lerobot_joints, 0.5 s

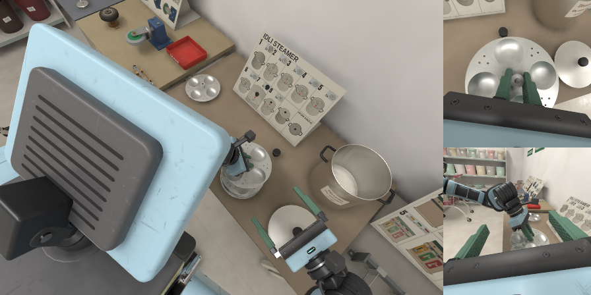R joints 24 44 37 135 -58 70 -46, 354 -273 352, 39 92 -7, 89 -36 28, 110. L joints 90 -1 -67 99 -139 90 43, 484 -146 180, 43 -39 -81, -66 -75 0, 20. Torso joints 423. Base. Camera 207 -203 852, 36 22 -91, 55 -83 2
{"right_j1.pos": 23.5, "right_j2.pos": 43.8, "right_j3.pos": 37.4, "right_j4.pos": 135.3, "right_j5.pos": -58.1, "right_j6.pos": 70.1, "right_j7.pos": -45.5, "right_grip.pos": 100, "left_j1.pos": 90.1, "left_j2.pos": -1.2, "left_j3.pos": -66.7, "left_j4.pos": 99.0, "left_j5.pos": -138.8, "left_j6.pos": 89.8, "left_j7.pos": 42.5, "left_grip.pos": 18, "t1.pos": 423.4, "forward.pos": 0.0, "left.pos": 0.0, "turn_left.pos": 0.0}

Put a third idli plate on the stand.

{"right_j1.pos": 23.4, "right_j2.pos": 43.7, "right_j3.pos": 37.4, "right_j4.pos": 135.2, "right_j5.pos": -58.2, "right_j6.pos": 70.2, "right_j7.pos": -45.6, "right_grip.pos": 100, "left_j1.pos": 85.3, "left_j2.pos": -0.1, "left_j3.pos": -69.6, "left_j4.pos": 98.2, "left_j5.pos": -143.1, "left_j6.pos": 85.7, "left_j7.pos": 42.0, "left_grip.pos": 9, "t1.pos": 424.1, "forward.pos": 0.0, "left.pos": 0.2, "turn_left.pos": 0.0}
